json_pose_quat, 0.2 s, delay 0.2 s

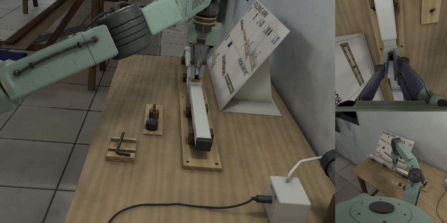R 710 411 100, 0 0 -100, -100 7 0, 9. Base. Camera 664 -642 513, -3 88 -47, 99 8 9
{"arm": {"position": [0.710, 0.411, 0.100], "rotation": [0.000, 0.681, -0.732, -0.003], "gripper": 0.009}, "base": [0.000, 0.000, 0.000]}

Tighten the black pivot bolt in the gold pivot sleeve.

{"arm": {"position": [0.710, 0.411, 0.099], "rotation": [0.000, 0.675, -0.738, -0.003], "gripper": 0.024}}
